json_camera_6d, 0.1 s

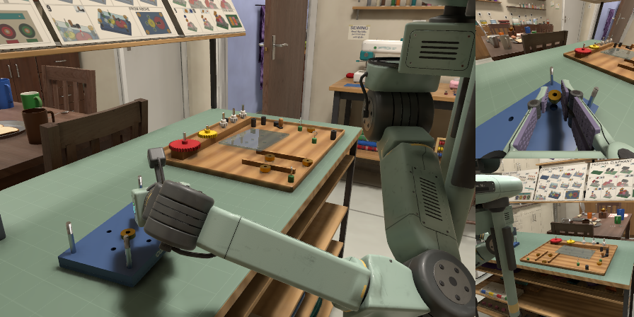R -159 69 686, -36 0 93, 93 -13 35, 22. Base. Camera 384, 0 -93 -36
{"arm": {"position": [-0.159, 0.069, 0.686], "rotation": [-0.125, -0.991, -0.050, 0.926, -0.134, 0.353], "gripper": 0.022}, "base": [0.000, 0.000, 0.000]}

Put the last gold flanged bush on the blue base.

{"arm": {"position": [-0.159, 0.073, 0.687], "rotation": [-0.127, -0.991, -0.041, 0.926, -0.133, 0.352], "gripper": 0.015}, "base": [0.000, 0.000, 0.000]}
